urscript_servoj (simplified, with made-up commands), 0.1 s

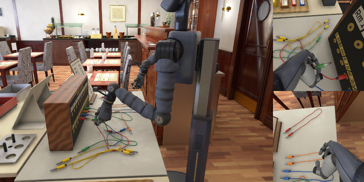R joints 83 74 -118 120 -131 46 -15, 455 -294 140, 40 64 -65, 9 -74 -67, 11, tips 17 28 106, 17 66 108, 7 43 74, -10 40 66, -21 39 59. L joints -2 2 -5 116 -17 -97 140, 466 256 96, 69 -17 -71, 41 -71 57, 1, tips 17 -35 106, 18 -57 108, 6 -45 63, -10 -43 56, -22 -42 51. Torso joints 791. Camera -140 1189 635, 33 -89 -31, -93 -35 1
right: servoj([1.4401, 1.2968, -2.0572, 2.0957, -2.2914, 0.8040, -0.2570])
right: rq_move(225)
right: set_thumb([0.017, 0.028, 0.106])
right: set_index([0.017, 0.066, 0.108])
right: set_middle([0.007, 0.043, 0.074])
right: set_ring([-0.010, 0.040, 0.066])
right: set_little([-0.021, 0.039, 0.059])
left: servoj([-0.0408, 0.0391, -0.0908, 2.0307, -0.2903, -1.6947, 2.4372])
left: rq_move(251)
left: set_thumb([0.017, -0.035, 0.106])
left: set_index([0.018, -0.057, 0.108])
left: set_middle([0.006, -0.045, 0.063])
left: set_ring([-0.010, -0.043, 0.056])
left: set_little([-0.022, -0.042, 0.051])
set_torso([0.791])

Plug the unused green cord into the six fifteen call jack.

right: rq_move(224)
right: set_middle([0.007, 0.044, 0.074])
left: servoj([-0.0355, 0.1234, -0.0943, 1.9893, -0.1193, -1.5969, 2.4548])
left: rq_move(255)
left: set_thumb([0.020, -0.052, 0.096])
left: set_index([0.022, -0.040, 0.096])
